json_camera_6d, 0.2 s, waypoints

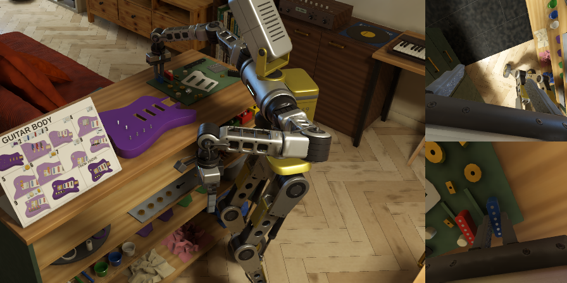R -265 -329 2369, -4 81 59, -84 29 -45, 17. L -20 155 1405, -4 81 59, -24 -58 78, 110. Base. Camera 1189, 4 -81 -59
{"right": {"position": [-0.265, -0.329, 2.369], "rotation": [0.537, 0.516, -0.667, -0.843, 0.290, -0.454], "gripper": 0.017}, "left": {"position": [-0.020, 0.155, 1.405], "rotation": [-0.970, 0.107, -0.218, -0.239, -0.580, 0.779], "gripper": 0.110}, "base": [0.000, 0.000, 0.000]}

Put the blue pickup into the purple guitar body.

{"right": {"position": [-0.265, -0.346, 2.345], "rotation": [0.541, 0.516, -0.665, -0.840, 0.292, -0.457], "gripper": 0.000}, "left": {"position": [-0.019, 0.156, 1.405], "rotation": [-0.970, 0.107, -0.218, -0.239, -0.580, 0.779], "gripper": 0.110}, "base": [0.000, 0.000, 0.000]}
